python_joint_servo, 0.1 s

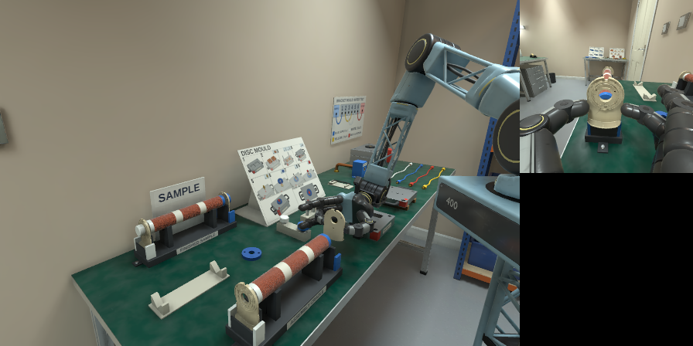R joints 93 66 21 124 44 68 -82, 369 -219 123, 62 78 -6, 78 -62 0, 49, tips 0 -39 161, 30 95 176, 0 33 161, -30 95 176. Torso joints 547. Base. Camera 542 486 482, 4 -96 -28, -100 -4 0
arm.servo_j([1.627, 1.144, 0.366, 2.162, 0.762, 1.185, -1.423])
arm.gripper.move(0.049)
arm.move_thumb(0.000, -0.039, 0.161)
arm.move_index(0.030, 0.095, 0.176)
arm.move_middle(0.000, 0.033, 0.161)
arm.move_ring(-0.030, 0.095, 0.176)
torso.move(0.547)
base.move(0.000, 0.000, 0.000)

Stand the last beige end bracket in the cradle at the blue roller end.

arm.servo_j([1.614, 1.170, 0.379, 2.173, 0.784, 1.149, -1.443])
arm.gripper.move(0.034)
arm.move_thumb(0.000, -0.032, 0.159)
arm.move_middle(0.000, 0.023, 0.157)
arm.move_ring(-0.030, 0.095, 0.175)
